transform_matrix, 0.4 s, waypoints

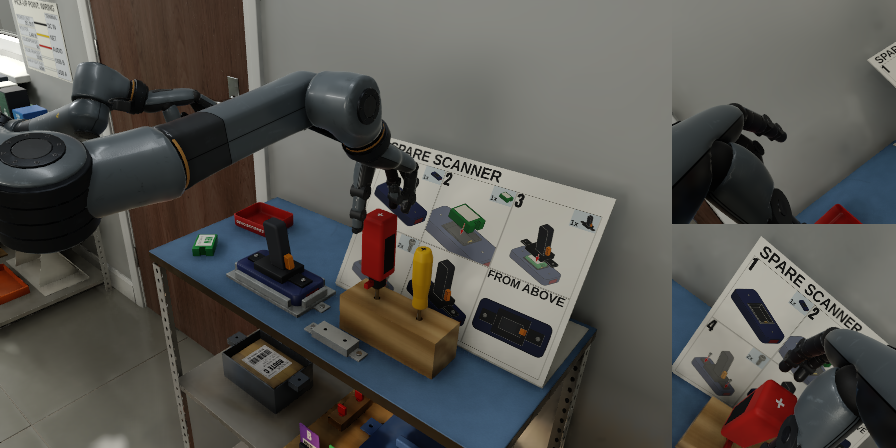R 712 -279 232, -1 1 -100, 91 41 -1, 85, tips 17 -4 124, 28 96 125, 6 98 125, -13 40 67. L 534 142 248, 50 -9 -86, -86 -19 -47, 71, tips 17 13 122, 29 -105 124, 6 -43 75, -13 -40 67. Base. Camera 347 -958 610, 35 82 -46, 92 -39 0
right matrix: -0.407 0.913 -0.013 0.712 0.913 0.407 0.009 -0.279 0.014 -0.008 -1.000 0.232; gripper: 0.085; thumb: 0.017 -0.004 0.124; index: 0.028 0.096 0.125; middle: 0.006 0.098 0.125; ring: -0.013 0.040 0.067
left matrix: 0.125 -0.859 0.496 0.534 -0.978 -0.192 -0.086 0.142 0.169 -0.475 -0.864 0.248; gripper: 0.071; thumb: 0.017 0.013 0.122; index: 0.029 -0.105 0.124; middle: 0.006 -0.043 0.075; ring: -0.013 -0.040 0.067
base: 0.000 0.000 0.000

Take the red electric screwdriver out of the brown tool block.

right matrix: -0.412 0.911 -0.003 0.715 0.911 0.412 0.006 -0.278 0.007 -0.001 -1.000 0.168; gripper: 0.072; thumb: 0.017 0.002 0.124; index: 0.028 0.088 0.125; middle: 0.006 0.090 0.124
left matrix: 0.124 -0.859 0.497 0.533 -0.978 -0.191 -0.086 0.142 0.169 -0.475 -0.864 0.249; index: 0.029 -0.106 0.124; ring: -0.013 -0.041 0.067
